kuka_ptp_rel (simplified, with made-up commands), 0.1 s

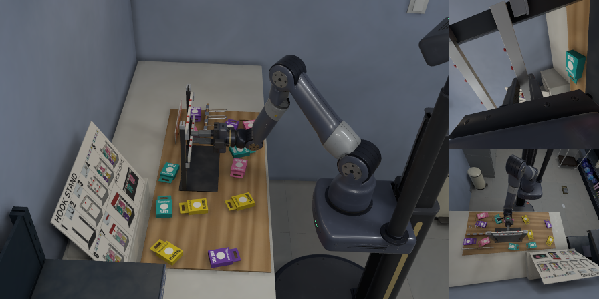R joints 34 58 99 144 71 103, 610 -222 164, 100 0 0, 0 0 -100, 21. Torso joints 554. Base. Camera 498 1147 1277, 0 -76 -65, -100 -2 3

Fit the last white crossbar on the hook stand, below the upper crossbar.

PTP_REL {A1 -0.15, A2 0.10, A3 -0.22, A4 0.12, A5 -0.18, A6 0.40}
GRIP(0.0)
